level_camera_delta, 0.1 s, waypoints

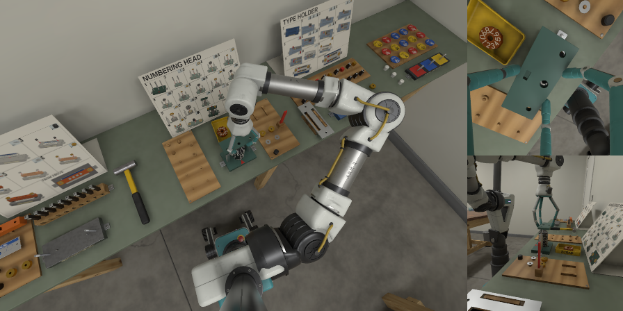R 19 727 327, 0 100 0, 48 0 -88, 65, tips 0 -48 199, 31 18 199, -28 18 199. Camera 867, 0 93 36, 100 0 0

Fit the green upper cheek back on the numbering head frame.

R500502499500499500484t500513498i501492499m501490499
